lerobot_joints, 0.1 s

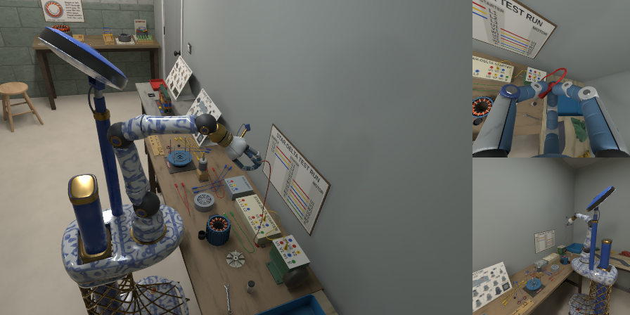R joints 33 -20 4 98 9 50 72, 451 -177 603, 74 -30 -61, -28 -95 13, 5, tips 0 -15 144, 7 6 142, -5 6 142. Torso joints 585. Base. Camera -45 -969 1302, 37 72 -59, 92 -38 11
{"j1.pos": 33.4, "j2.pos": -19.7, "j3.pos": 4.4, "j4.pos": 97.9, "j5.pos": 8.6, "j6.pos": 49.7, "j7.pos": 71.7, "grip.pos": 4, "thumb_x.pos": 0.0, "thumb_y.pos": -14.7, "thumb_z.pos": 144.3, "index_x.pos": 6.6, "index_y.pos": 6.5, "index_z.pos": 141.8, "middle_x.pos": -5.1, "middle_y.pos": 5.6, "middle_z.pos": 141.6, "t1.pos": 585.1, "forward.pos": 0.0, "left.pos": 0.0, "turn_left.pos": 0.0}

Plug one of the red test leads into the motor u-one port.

{"j1.pos": 36.1, "j2.pos": -18.7, "j3.pos": 5.2, "j4.pos": 91.8, "j5.pos": 6.0, "j6.pos": 61.1, "j7.pos": 76.8, "grip.pos": 4, "thumb_x.pos": 0.0, "thumb_y.pos": 5.3, "thumb_z.pos": 132.3, "index_x.pos": -11.4, "index_y.pos": -7.0, "index_z.pos": 126.8, "middle_x.pos": 11.8, "middle_y.pos": -6.3, "middle_z.pos": 126.6, "t1.pos": 585.1, "forward.pos": 0.0, "left.pos": 0.0, "turn_left.pos": 0.0}
